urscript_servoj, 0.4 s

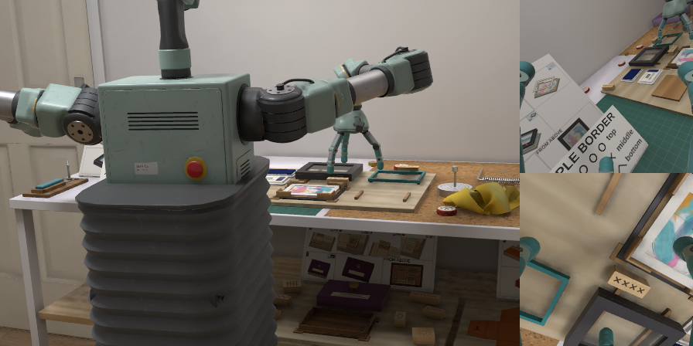R joints 103 45 -106 90 -111 100 109, 539 -286 879, -1 0 -100, 12 99 0, 139, tips 0 -77 146, 67 39 147, -68 39 146. L joints 30 102 -48 123 22 32 142, 434 316 1029, 65 -75 -10, -74 -66 11, 142, tips 0 82 147, 71 -41 147, -71 -41 147. Torso joints 268. Base. Camera -1410 -550 1313, 94 25 -22, 25 -97 -5
servoj([1.7913, 0.7847, -1.8506, 1.5646, -1.9438, 1.7444, 1.9064]) # right
rq_move(5) # right
set_thumb([0.000, -0.077, 0.146]) # right
set_index([0.067, 0.039, 0.147]) # right
set_middle([-0.068, 0.039, 0.146]) # right
servoj([0.5188, 1.7885, -0.8407, 2.1549, 0.3809, 0.5515, 2.4846]) # left
rq_move(0) # left
set_thumb([0.000, 0.082, 0.147]) # left
set_index([0.071, -0.041, 0.147]) # left
set_middle([-0.071, -0.041, 0.147]) # left
set_torso([0.268])
set_base([0.000, 0.000, 0.0000])

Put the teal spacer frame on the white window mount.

servoj([1.7693, 0.7224, -1.9035, 1.0762, -1.8903, 1.7666, 1.4665]) # right
set_thumb([0.000, -0.076, 0.146]) # right
set_middle([-0.067, 0.039, 0.146]) # right
set_base([0.000, 0.000, 0.0002])
